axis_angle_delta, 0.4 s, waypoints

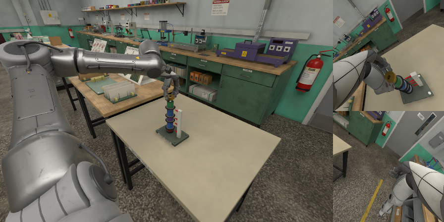R 578 -310 1107, 0 0 -100, 100 0 0, 104, tips 9 -10 133, 25 112 135, 7 113 135, -11 113 131. L 556 544 993, 0 0 -100, -99 -15 0, 34, tips 14 -25 134, 26 -74 135, 7 -76 135, -11 -47 60. Base. Head 49 32. Camera 113 68 1310, 56 64 -53, 75 -66 0

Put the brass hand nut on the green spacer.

right position: 0.0 0.0 0.0; rotation: 0.55 -0.84 0.03 0.1
left position: 0.0 0.0 -0.5; rotation: 0.57 -0.66 0.48 0.1; gripper: 1.9; thumb: 0.0 -1.8 -0.4; index: -0.1 0.8 -0.2; middle: 0.0 0.8 -0.2; ring: 0.0 0.1 0.0
base: 0.0 0.0 0.0
head: -0.2 0.0
